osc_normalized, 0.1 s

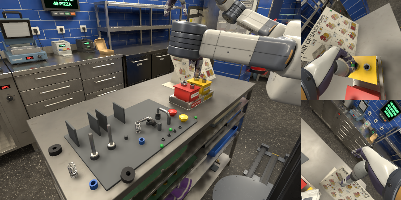R 623 -125 445, 0 0 -100, 100 0 0, 96, tips 15 -12 123, 21 106 124, 4 106 125, -13 107 122, -28 104 102. L 458 -100 140, 0 0 -100, -25 97 0, 4, tips 15 -35 124, 25 -55 125, 6 -53 125, -10 -43 56, -22 -42 51. Base. Camera 233 792 421, 46 -77 -45, -86 -51 0

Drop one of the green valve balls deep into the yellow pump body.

[0.000, 0.000, 0.000, 0.000, 0.000, 0.000, -1.00, 0.000, 0.000, 0.000, 0.000, 0.000, 0.000, 0.000, 0.000, 0.000, 0.000, 0.000, 0.000, 0.000, 0.000, 0.000, 0.000, 0.000, 0.000, 0.000, 0.000, 0.000, 0.93, -0.006, 0.025, 0.006, 0.007, -0.019, 0.006, 0.000, -0.013, 0.000, 0.000, 0.000, 0.000, 0.000, 0.000, 0.000, 0.000, 0.000, 0.000]
